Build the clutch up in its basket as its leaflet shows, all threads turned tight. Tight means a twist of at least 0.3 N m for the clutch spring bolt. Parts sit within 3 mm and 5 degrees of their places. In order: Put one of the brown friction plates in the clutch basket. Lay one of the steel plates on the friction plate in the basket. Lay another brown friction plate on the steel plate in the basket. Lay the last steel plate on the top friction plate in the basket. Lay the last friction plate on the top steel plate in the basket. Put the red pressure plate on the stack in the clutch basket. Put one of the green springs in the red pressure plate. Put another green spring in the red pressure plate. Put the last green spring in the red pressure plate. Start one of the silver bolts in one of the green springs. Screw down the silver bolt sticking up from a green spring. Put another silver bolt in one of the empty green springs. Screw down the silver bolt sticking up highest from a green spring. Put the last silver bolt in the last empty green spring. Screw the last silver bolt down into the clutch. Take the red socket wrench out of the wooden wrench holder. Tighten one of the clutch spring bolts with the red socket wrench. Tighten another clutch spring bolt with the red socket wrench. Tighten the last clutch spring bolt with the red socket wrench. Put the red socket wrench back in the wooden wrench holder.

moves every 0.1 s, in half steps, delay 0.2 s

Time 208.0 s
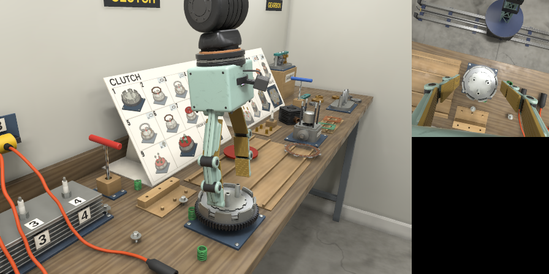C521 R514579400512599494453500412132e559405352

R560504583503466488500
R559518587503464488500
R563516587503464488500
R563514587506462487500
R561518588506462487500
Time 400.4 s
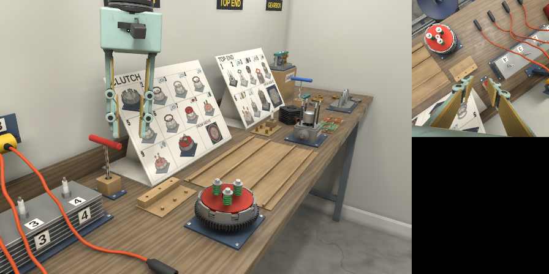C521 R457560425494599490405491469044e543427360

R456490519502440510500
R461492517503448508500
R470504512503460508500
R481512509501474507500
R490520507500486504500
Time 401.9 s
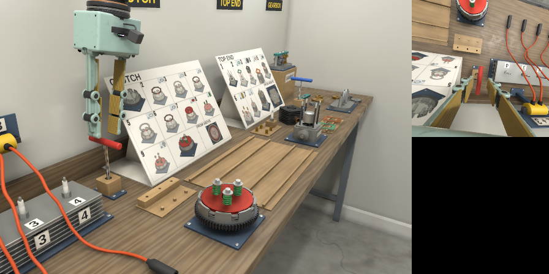C521 R443564430491599487446485418044e535445366

R500524500
R501516498
hold
hold
hold
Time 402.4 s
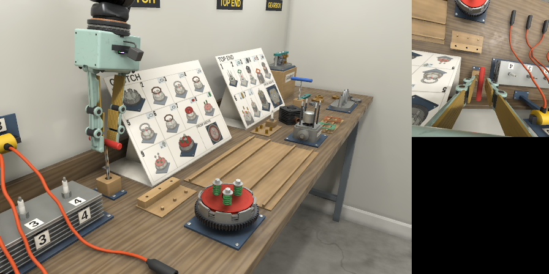C521 R443571430492599487446484418032e533449367

R499500502500502500468
hold
R500500500
hold
hold
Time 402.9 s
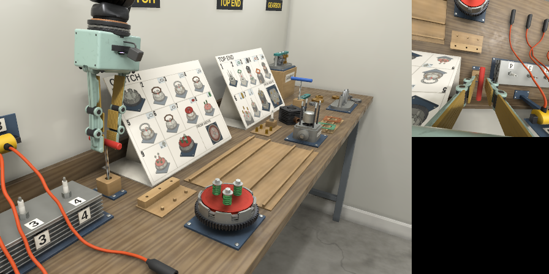C521 R443571430491599487445484418026e533448367

hold
hold
hold
R500492500
R500482500
R500470500
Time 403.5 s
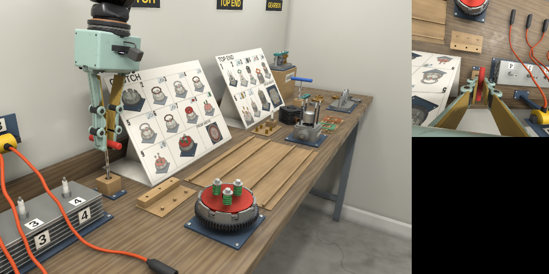C521 R443571430491599487445485418014e533448367

R500460500
R500450500
R500446500
R500444500
R500442500
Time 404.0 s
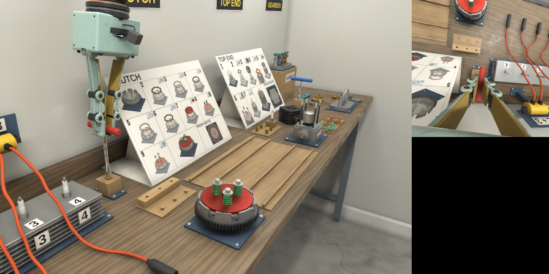C521 R443561430491599488445485418014e535444366

R502444501
R504454500500496500500
R519474493500484500500
R538488485498468499500
R563494479498450499500
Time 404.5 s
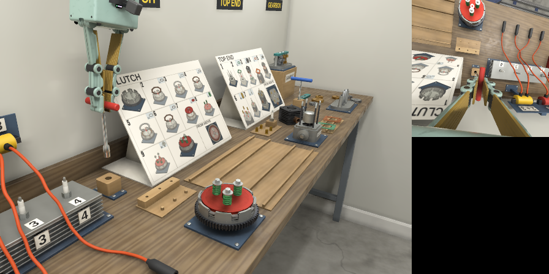C521 R443547430491599488447485416014e537439364

R582494472501436498500
R590490467501428498500
R593490466500426496500
R595492467498424495500
R593492466498424495500
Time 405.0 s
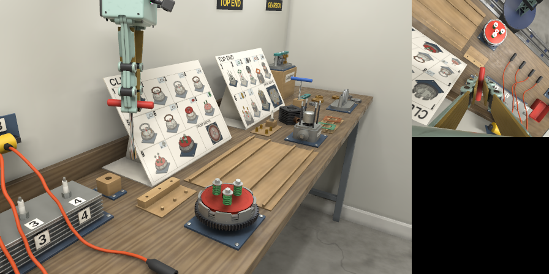C521 R463546423497599486499486401014e546424360

R594492469500426496500
R592492468500426496500
R595492467500424496500
R593492466500424496500
R592490468500426496500
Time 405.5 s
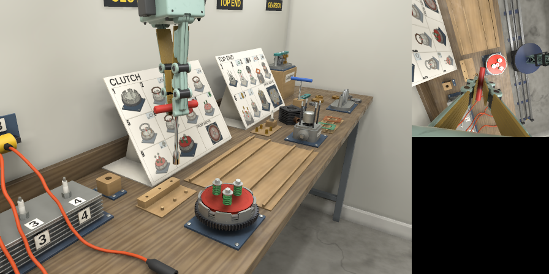C521 R488544414507599489563487424014e557407352

R587490470500430496500
R579492473500436496500
R566496476500446496500
R551506482498458495500
R535516487498472495500
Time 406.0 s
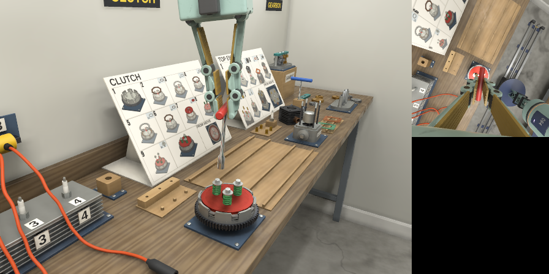C521 R510543406512599497595487473014e569391342

R516524494499486497500
R505520498
R500512500
R500506500
hold
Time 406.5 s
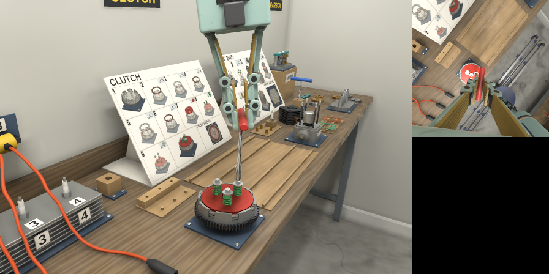C521 R518547403515599499599485496014e572389340

hold
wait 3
R499500502
R499504502
R500508500
R500510500
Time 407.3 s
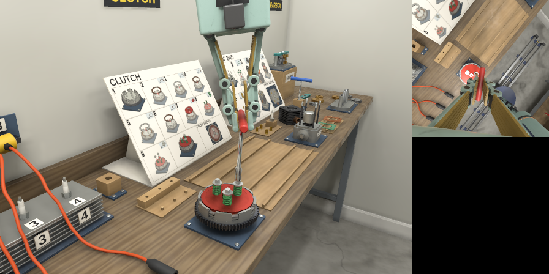C521 R518548403514599499599486495014e571389340

R500510500
R500508500
R500506500
R500506500
R500500500
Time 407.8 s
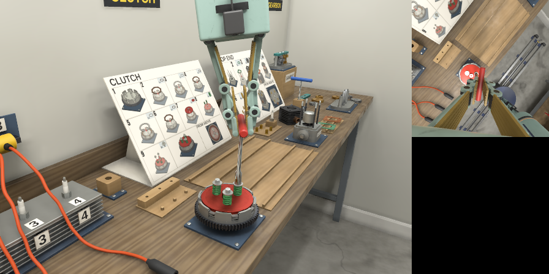C521 R518550403515599499599485495014e570390341

hold
hold
hold
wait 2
R499500502500520500500
R499500502500540500500
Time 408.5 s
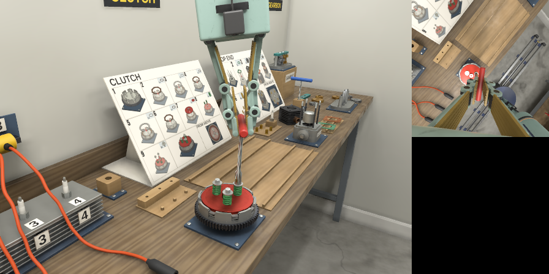C521 R518550403515599499599485495014e571390341

R499500502500558500500
R500500500502572501500
R500500500502576501500
R500500500502576501500
R500502500502578501500
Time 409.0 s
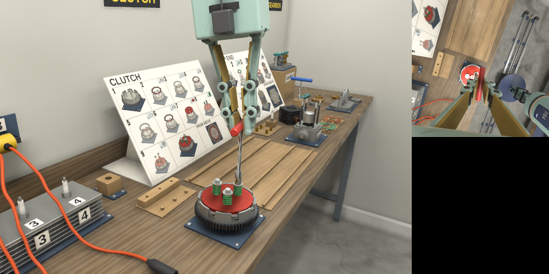C521 R518550404514599494591485463014e571392344

R500502500502578501500
R499502502500576500500
R500500500501576498500
R500500500501578498500
R500500500500578500500
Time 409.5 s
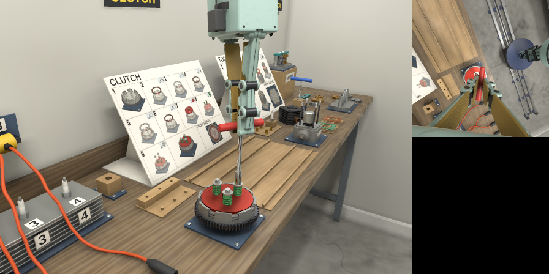C521 R518550404505599486536485408014e575391348

R500500500498578499500
R499500502499578497500
R499500502499578497500
R500500500498578499500
R500500500498578499500
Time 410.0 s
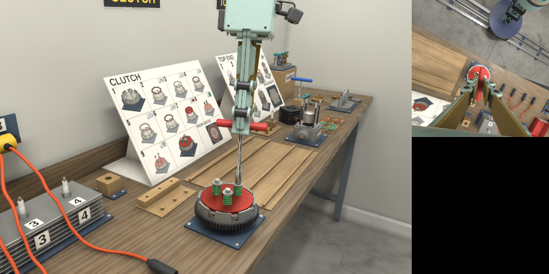C521 R519550404495599486473485405014e580388347

R500500500498580499500
R497500501496580498500
R497500501496578498500
R499500502496576500500
R500500500497574501500
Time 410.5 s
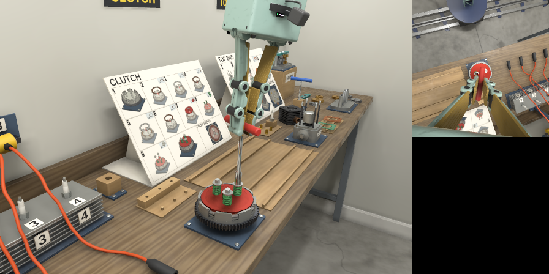C521 R519550403486599494413485454014e584384343

R500500500497572501500
R499500502496568498500
R499500502498558499500
R499500502497542501500
R499500502497530501500
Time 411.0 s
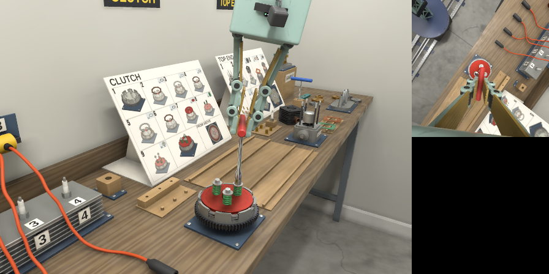C521 R519550403485599504403485517014e585381338

R499500502497524501500
R499500502497524501500
R499500502497524501500
R499500502497524501500
R500500500497524501500
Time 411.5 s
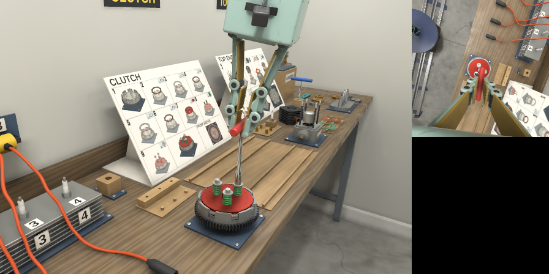C521 R519550403487599507410485541014e584381337

R499500502497524501500
R499500502497524501500
R499500502497526501500
R501500503498526504500
R499500502496524503500
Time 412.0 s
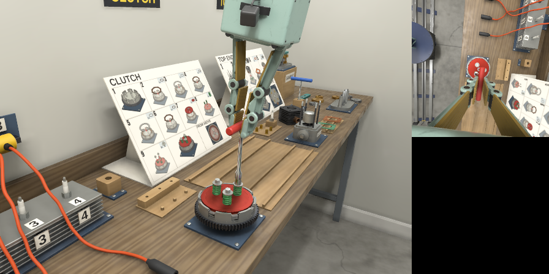C521 R518550403488599510419485557014e583380336

R499500502497524501500
R499500502497524501500
R501500503496526503500
R501500503496526503500
R500500500499526502500
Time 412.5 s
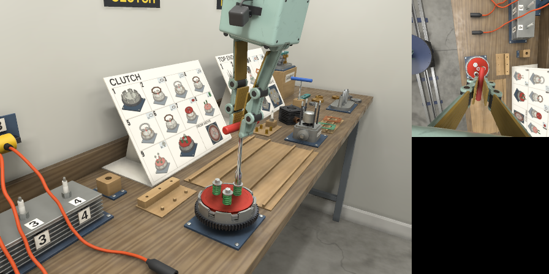C521 R518550403490599512431485571014e582380335

R500500500499526502500
R499500502496526503500
R499500502496526503500
R499500502499526502500
R500500500499526502500
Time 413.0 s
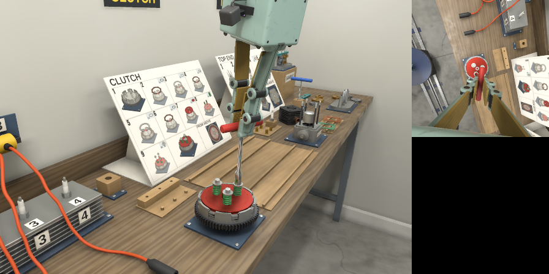C521 R519550403492599513447485584014e581380334

R499500502498526504500
R501500503498526504500
R499500502498526504500
R499500502499528502500
R500500500497528501500
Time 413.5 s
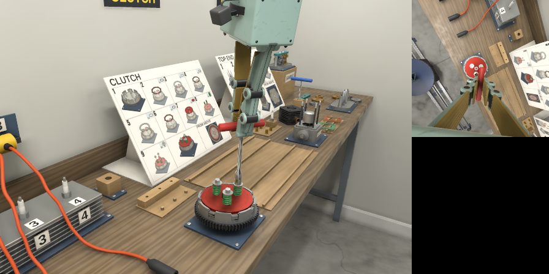C521 R518550403495599515464484592014e580381333

R502500501498528504500
R501500503498528504500
R499500502499530502500
R499500502499536502500
R500500500498542504500
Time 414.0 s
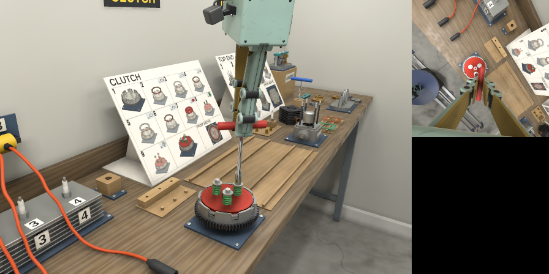C521 R518550403498599515482485597014e579381333

R499502502499540502500
R499502502499530502500
R499502502501522503500
hold
hold
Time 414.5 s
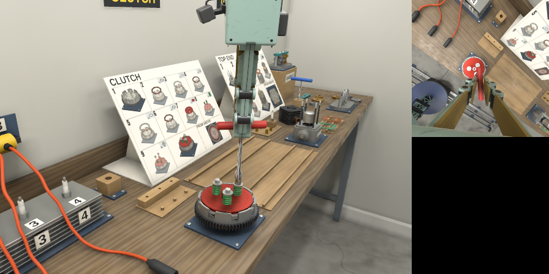C521 R518550403501599514505485599021e577382334

R500500500500500500500
hold
hold
hold
hold
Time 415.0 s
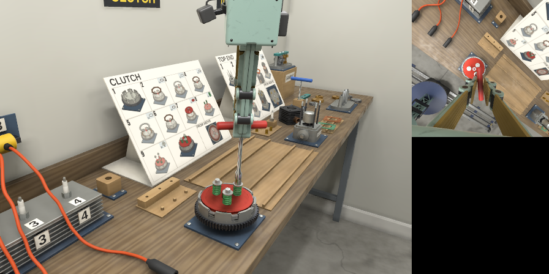C521 R518550403501599515503485599020e577382333

R502500501499494502500
R502500501499478502500
R502500501499472502500
R499500502499474502500
R499498502499488502500
hold
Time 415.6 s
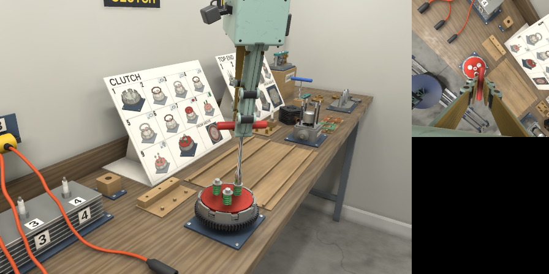C521 R519550403499599515489485598015e579381333

R500492500
R500488500
R500484500
R500482500
R500484500
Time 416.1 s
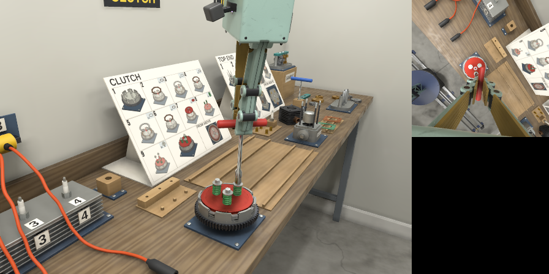C521 R519549403497599514480485597014e580381333

R500490500500496500500
R498496499500484500500
R499498497500470500500
R499498497500454500500
R497500496499442502500
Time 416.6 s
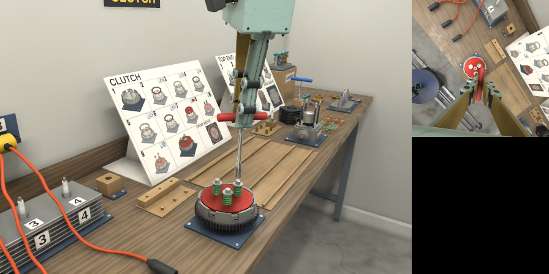C521 R518546403496599514478485596014e581379332

R498498495499438502500
R497498496499440502500
R497498496500440500500
R497500496500438500500
R498500495500438500500
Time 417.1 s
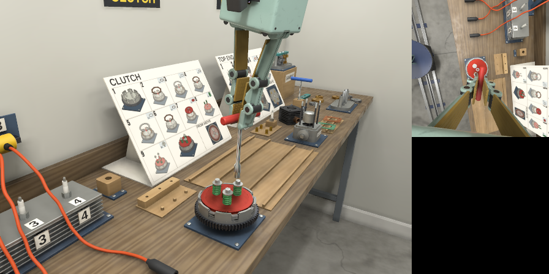C521 R518546402490599511435485575014e584378333

R497500496500438500500
R497500496500436500500
R497500496499432502500
R497500496499430502500
R497500496500428500500
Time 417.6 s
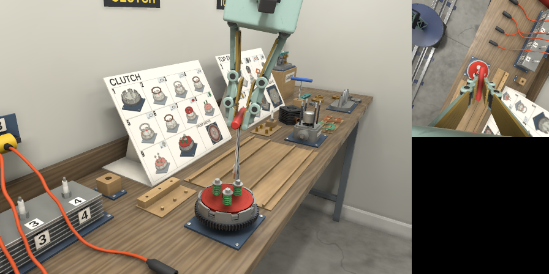C521 R517546401485599503403485520014e585379335

R496500494500426500500
R495500496500426500500
R495500496500426500500
R495500496500424500500
R496500494500424500500
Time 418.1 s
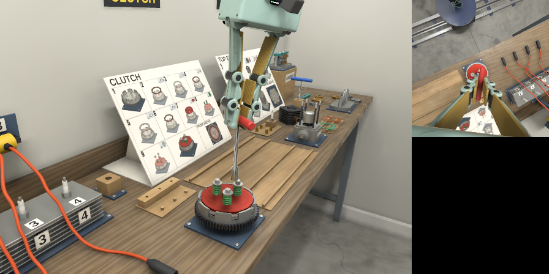C521 R516546400486599493412485454014e584382340

R495500496500426500500
R495500496500426500500
R495500496502426501500
R496502494502426501500
R496500494500426500500
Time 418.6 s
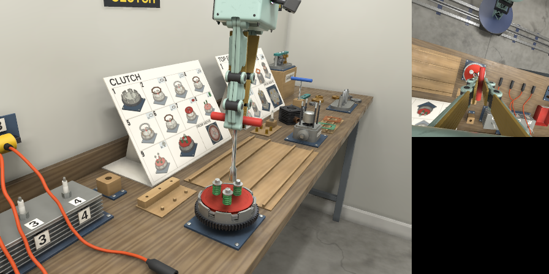C521 R515546399493599486457485411014e579386343

R495500496500426500500
R495498496500424500500
R496498494500424500500
R496502494500426500500
R494502493502426501500
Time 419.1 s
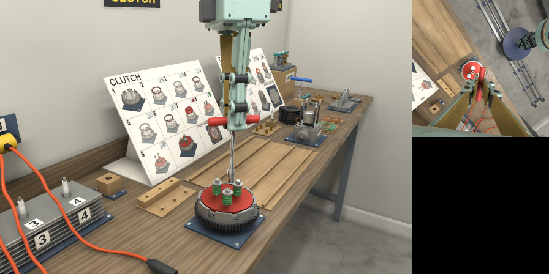C521 R514546397504599485533485407014e574389343

R495500496502426501500
R496498494503426499500
R495498496501432498500
R496498494500440500500
R497500496500448500500
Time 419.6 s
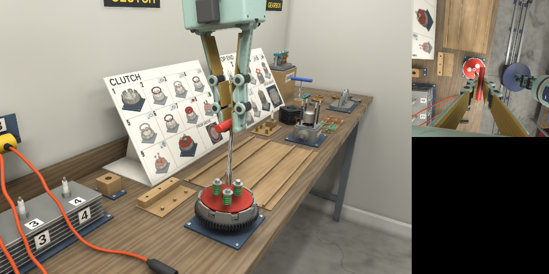C521 R513546396512599491582486445014e570389339

R500500496500458500500
R499502497500470500500
R498506499500484500500
R497508501500492500500
R500506500
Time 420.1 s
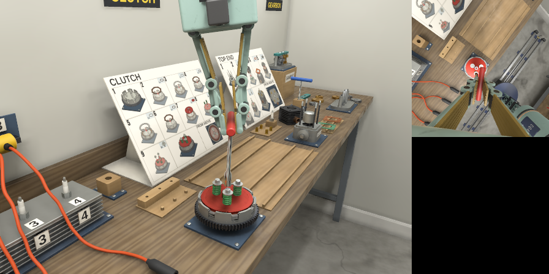C521 R512546395515599499599485494014e568388335

hold
R500500500
hold
hold
hold
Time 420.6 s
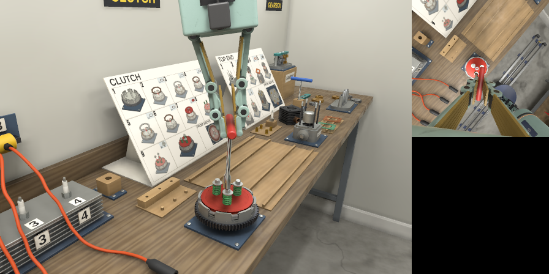C521 R512547395515599499599485498014e568388336

R501500498
R504500497
R504502497
R503504499
R500508500
R500510500
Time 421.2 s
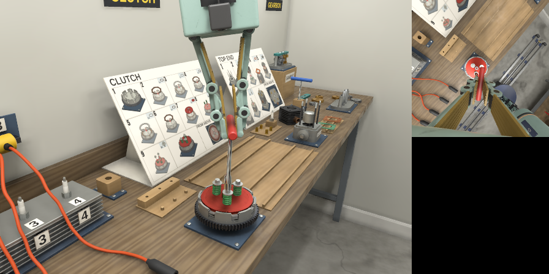C521 R512548394515599499599485497014e568388335

R500510500
R500510500
R500508500
R500500500
hold
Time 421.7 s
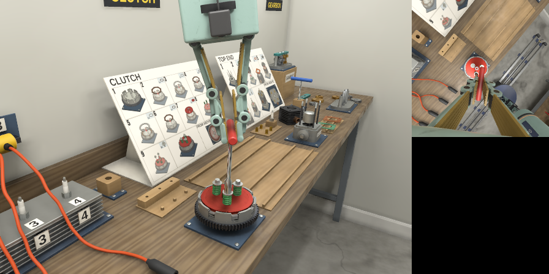C521 R512550394515599499599485497014e567389336

hold
hold
hold
hold
R500500500502520501500
R499500502500542500500
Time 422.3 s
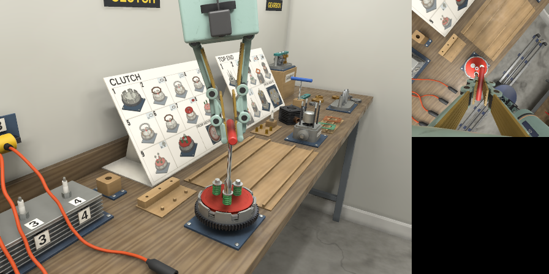C521 R512550394515599499599485497014e567389336

R498500504499558502500
R499500502501570503500
R502500501504576502500
R500500500503578499500
R499500502503578499500
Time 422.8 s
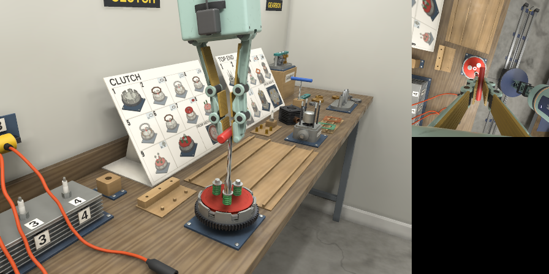C521 R512550395513599492589485458014e568391340

R500500500503576499500
R502500501502576501500
R502500501500576500500
R502500501501578498500
R500500500501576498500
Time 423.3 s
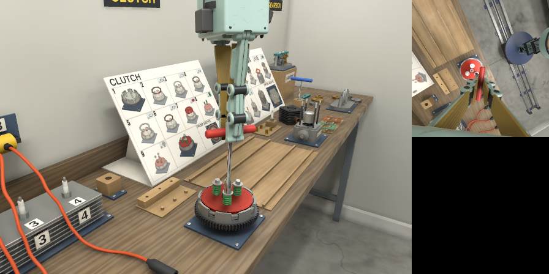C521 R512550394504599486538485409014e572390342

R500500500499576497500
R500500500499576497500
R500500500499576497500
R501500498498576499500
R500500500496578498500
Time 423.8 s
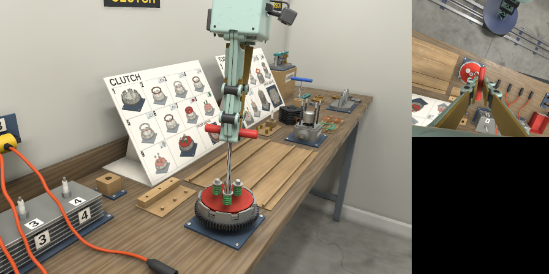C521 R513550394492599488460485410014e577386342

R500500500496578498500
R498500499496576498500
R501500498496576498500
R500500500496574500500
R500500500496572500500
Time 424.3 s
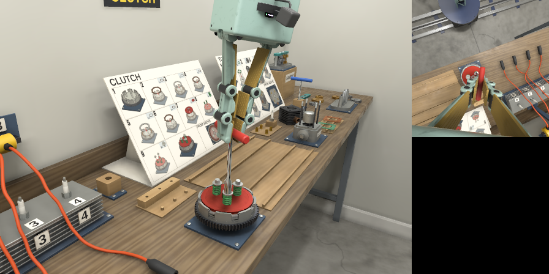C521 R513550394486599496410485459014e581383338

R498500499494570499500
R498500499496566500500
R501500498496564500500
R499500497496564500500
R498500499496562500500
